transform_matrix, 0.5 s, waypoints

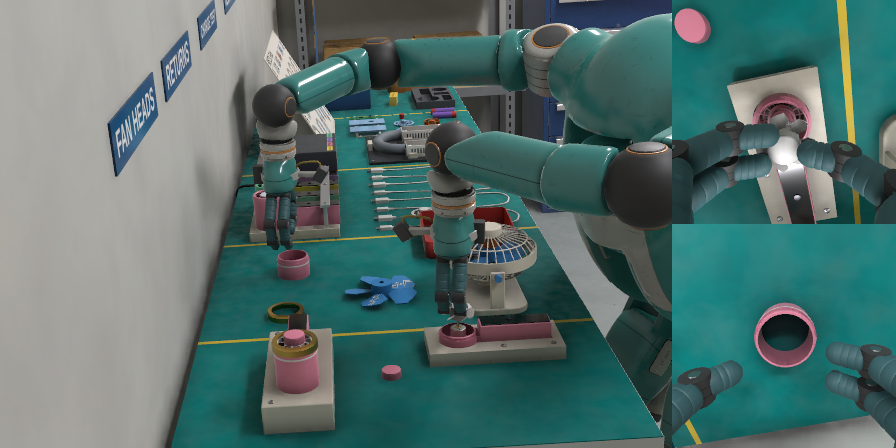R 569 -295 67, -1 0 -100, 50 87 0, 58, tips 0 -38 136, 12 37 137, -12 37 137. L 445 95 70, -1 -2 -100, -57 -82 3, 14, tips 0 17 130, 12 -11 131, -12 -16 131. Base. Camera 1017 1204 661, -32 -88 -34, -93 36 -6
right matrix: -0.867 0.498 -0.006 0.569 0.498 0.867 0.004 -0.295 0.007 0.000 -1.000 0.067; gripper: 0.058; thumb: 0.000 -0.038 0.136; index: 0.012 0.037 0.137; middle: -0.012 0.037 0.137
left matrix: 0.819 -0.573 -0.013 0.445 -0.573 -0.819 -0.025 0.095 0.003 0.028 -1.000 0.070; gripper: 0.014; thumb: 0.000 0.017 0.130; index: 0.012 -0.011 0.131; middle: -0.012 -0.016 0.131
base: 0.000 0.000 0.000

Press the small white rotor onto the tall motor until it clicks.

right matrix: -0.867 0.498 -0.006 0.569 0.498 0.867 0.004 -0.295 0.007 0.001 -1.000 0.067
left matrix: 0.819 -0.573 -0.011 0.446 -0.573 -0.819 -0.024 0.095 0.005 0.026 -1.000 0.058; gripper: 0.000; thumb: 0.000 0.011 0.127; index: 0.012 -0.010 0.130; middle: -0.012 -0.008 0.127
